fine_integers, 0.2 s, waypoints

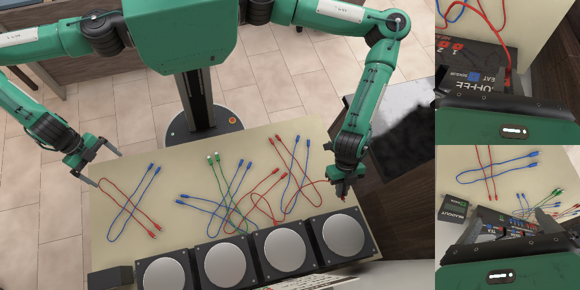R 425 -351 259, 35 36 -87, -72 69 0, 110. L 662 398 142, 51 -1 -86, 1 100 0, 11. Base. Camera 801 -32 1098, -40 5 -91, 23 97 -4
42533,-35088,25910,-10369,24362,2767,11000,66214,39783,14216,136,26067,-43,1135,0,0,0

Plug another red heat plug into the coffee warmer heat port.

42677,-35117,25834,-10371,24369,2775,11000,68055,39804,14028,122,26070,-20,30,6,-8,0
